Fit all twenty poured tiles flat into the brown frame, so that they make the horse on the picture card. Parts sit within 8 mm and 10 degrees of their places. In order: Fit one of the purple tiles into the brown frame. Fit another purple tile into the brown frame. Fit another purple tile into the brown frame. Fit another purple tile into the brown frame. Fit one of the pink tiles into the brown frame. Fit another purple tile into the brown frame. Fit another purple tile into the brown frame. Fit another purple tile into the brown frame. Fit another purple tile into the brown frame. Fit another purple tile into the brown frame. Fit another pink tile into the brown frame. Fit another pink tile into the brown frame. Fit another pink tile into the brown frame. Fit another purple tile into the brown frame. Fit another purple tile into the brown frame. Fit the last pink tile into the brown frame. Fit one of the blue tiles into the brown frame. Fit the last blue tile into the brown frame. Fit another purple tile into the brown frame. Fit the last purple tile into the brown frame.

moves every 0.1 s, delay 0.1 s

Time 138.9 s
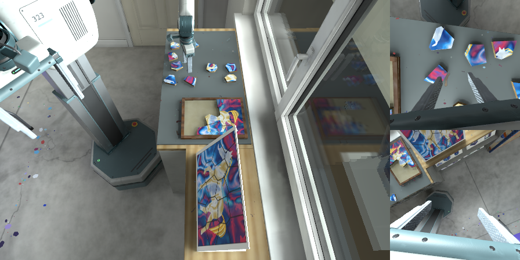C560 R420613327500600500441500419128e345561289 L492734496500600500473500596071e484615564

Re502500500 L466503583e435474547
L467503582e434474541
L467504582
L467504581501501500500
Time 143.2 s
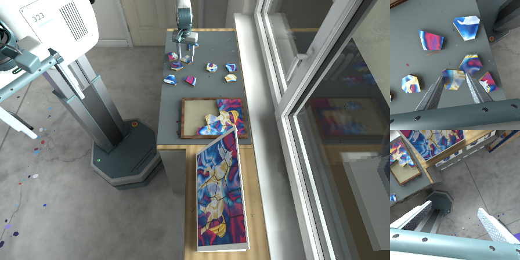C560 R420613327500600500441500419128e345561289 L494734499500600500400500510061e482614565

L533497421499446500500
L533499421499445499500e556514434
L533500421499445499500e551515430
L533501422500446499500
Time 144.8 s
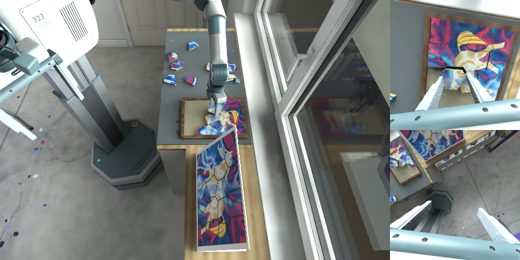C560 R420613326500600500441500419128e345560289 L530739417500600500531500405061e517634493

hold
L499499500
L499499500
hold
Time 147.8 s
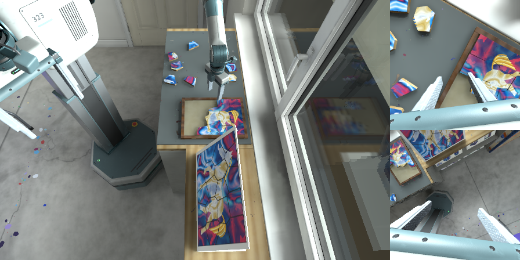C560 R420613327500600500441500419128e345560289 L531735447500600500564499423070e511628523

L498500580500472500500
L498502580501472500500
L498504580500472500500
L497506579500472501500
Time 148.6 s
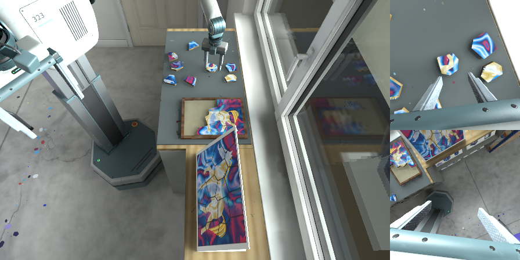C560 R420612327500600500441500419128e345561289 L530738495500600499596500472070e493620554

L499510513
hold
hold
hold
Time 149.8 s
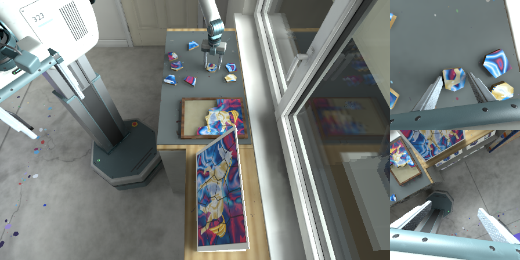C560 R420613327500600500441500419128e345561289 L530746500500600500598500478070e493623553

L498499500500500500460
L498499500500500500490
L498498500500500500490
L499492499500501500490
L498484495500503500500
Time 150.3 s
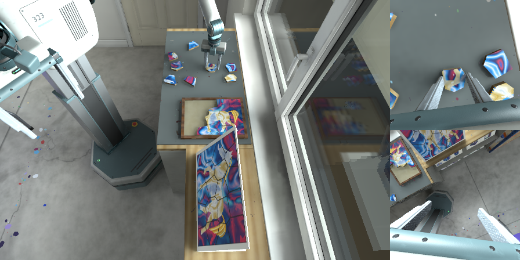C560 R420613327500600500441500419128e345561289 L530746500500600500598500478061e493623553

L496475481500514500500
L492470464500527500500e509494491
L488473445500542500500
L485480432500552500500
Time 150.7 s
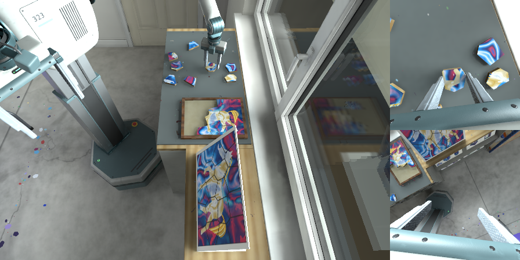C560 R420612327500600500441500419128e345560289 L529738491500600500590500455061e495621552

L484486424500558500500
L484489421500561500500
L483492420500562500500e534510444
L483493420499562500500
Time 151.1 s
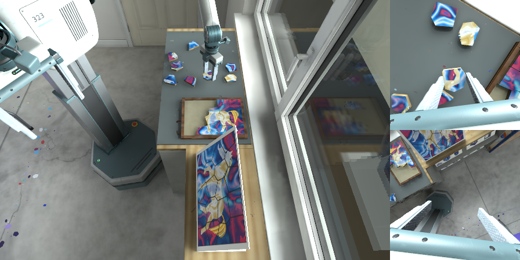C560 R420613326500600500441500419128e345560289 L524734467500600500544500410061e504624538

L483496420499562500500
L483498420499562500500
L483502420500562500500e526510426
L483503420499561499500e523506422
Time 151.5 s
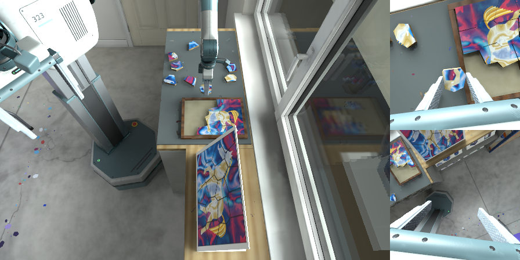C560 R420613327500600500441500419128e345560289 L519734441499600500477500403061e513628517

L483505421499562499500
L484505421499561499500
L484506425500558500500
L485506432500553500500
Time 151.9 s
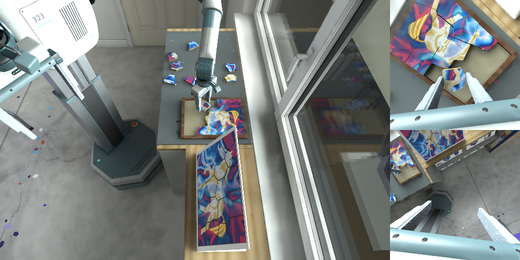C560 R420613326500600500441500419128e345560289 L514736416500600500421500439061e518630492

L489508449499540500500
L492509466499527500500
L495507483499515500500
hold
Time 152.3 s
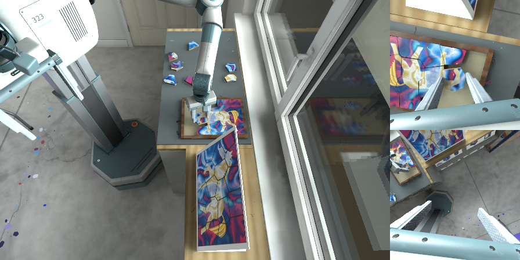C560 R420613326500600500441500419128e345560289 L510739402500600500404500471061e518632478

L499501498
hold
hold
hold
hold
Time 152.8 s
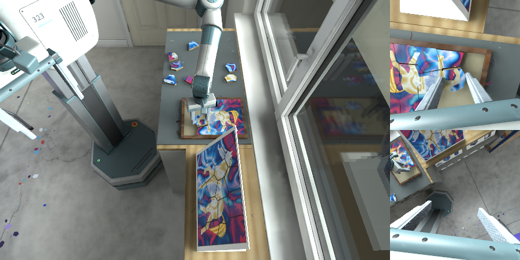C560 R420613326500600500441500419128e345560289 L510740401500600500403500474061e518632477

hold
L499499502
L500499503
hold
hold
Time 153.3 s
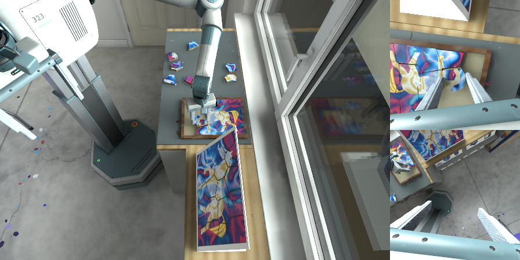C560 R420613326500600500441500419128e345560289 L510740402500600500404500474061e518632477

L499499501
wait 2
L499501500
L499503500
L499505500500501499500
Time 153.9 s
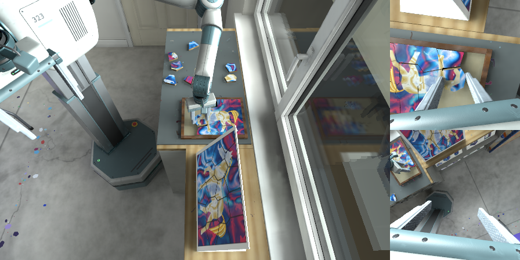C560 R420613326500600500441500419128e345560289 L511740402500600500404500474061e518632477

L499505501
L500505501
L501504500500500500500
L501503500
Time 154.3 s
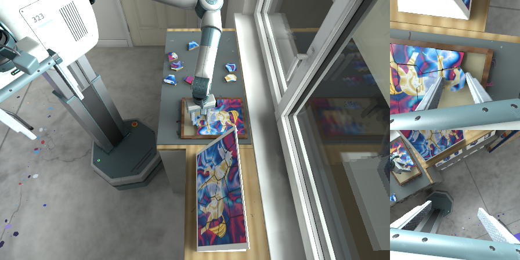C560 R420613326500600500441500419128e345560289 L511742402500600500403500475061e517634476

L501502499
hold
hold
hold
hold
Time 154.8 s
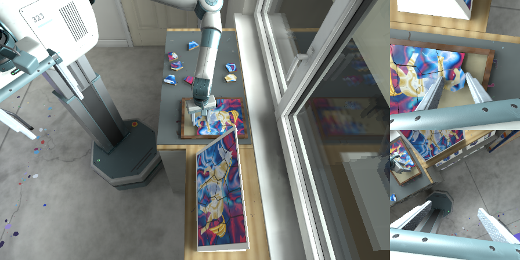C560 R420613326500600500441500419128e345560289 L511743401500600500403500474061e517634476

hold
L500500501500500500510
L500500501500500500508
hold
hold
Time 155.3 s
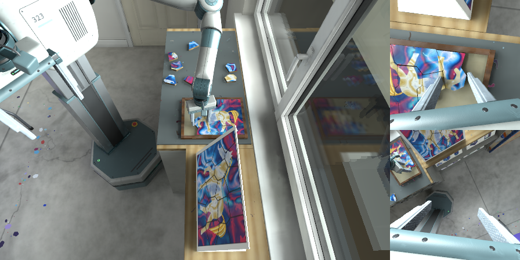C560 R420613326500600500441500419128e345560289 L511743401500600500403500474069e517634476

L498496502
L498490504e502492501
L494484515
L489480533500501500500
L481482553500502500504
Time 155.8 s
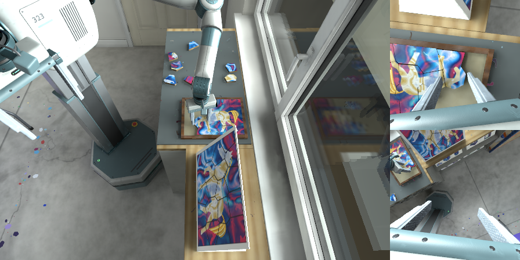C560 R420613326500600500441500419128e345560289 L510740403500600500403500474069e518631480

L477485568500503500500
L473489577500503501503
L471491580500503501500e491488571
L470493581500503501503
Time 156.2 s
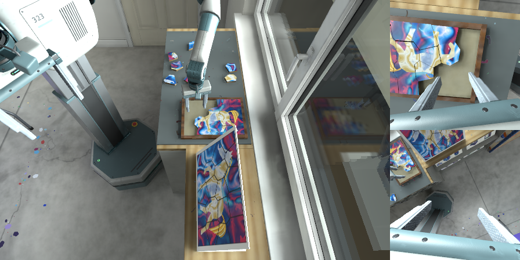C560 R420613326500600500441500419128e345560289 L504735424501600500403501477075e517627501

L470494581500504501500
L470496581
L470499582501503500500
L470501582501503500500e466491571
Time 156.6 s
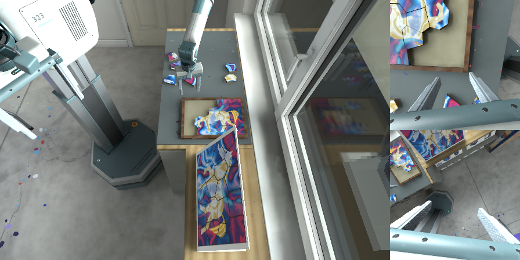C560 R420613326500600500441500419128e345560289 L495734450500600499402500481078e510624526

L471503582501503500500e461489570
L470505581500503501500e455487570
L470506580500503501500e447489570
L471507578500503500500
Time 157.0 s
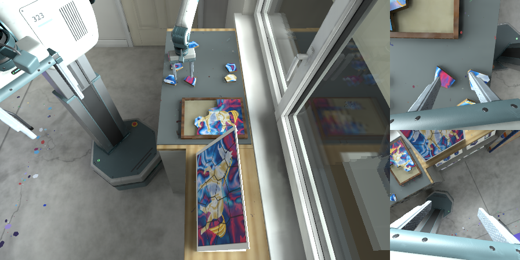C560 R420613327500600500441500419128e345560289 L487735473500600500401500484078e501622544

L473509574501503500500
L479512560
L485515541501502500500
L492513523
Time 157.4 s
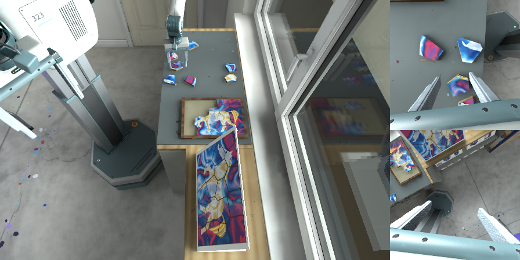C560 R420612327500600500441500419128e345560289 L479738497500600500401500487078e484617563

L496509510500501500500
hold
hold
hold
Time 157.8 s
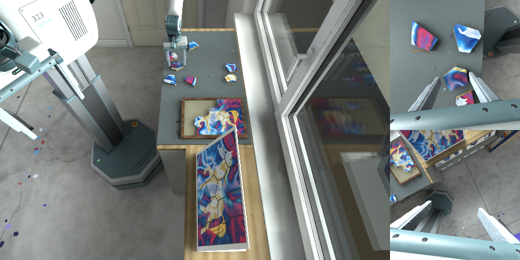C560 R420613326500600500441500419128e345560289 L478742502500600500401500488078e482616565

hold
hold
L499499500
hold
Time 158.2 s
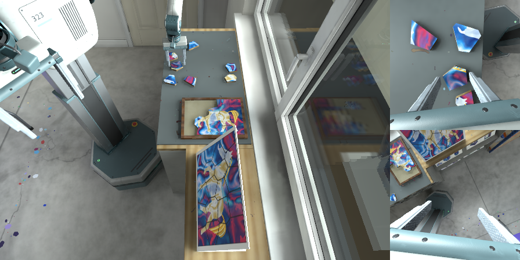C560 R420613327500600500441500419128e345560289 L478742503500600500401500488078e482616565

L499499499
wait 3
L499505500
L500511501500499500500
L500513501
